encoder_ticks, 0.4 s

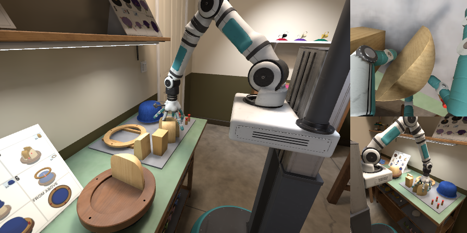R joints 21 40 113 0 26 92, 503 -167 881, 0 0 -100, -38 -93 0, 76, tips 0 -46 147, 113 -37 129, 27 37 147, -27 37 147, -111 -36 131. Torso joints 767. Base. Camera 167 740 1349, 30 -86 -40, -94 -34 2
2284,2505,3338,2045,2349,3091,76,0,-46,147,113,-37,129,27,37,147,-27,37,147,-111,-36,131,767,0,0,2048

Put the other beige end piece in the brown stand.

2284,2505,3338,2045,2349,3091,51,0,-32,147,113,-37,129,19,26,147,-19,26,147,-113,-37,129,767,0,0,2048
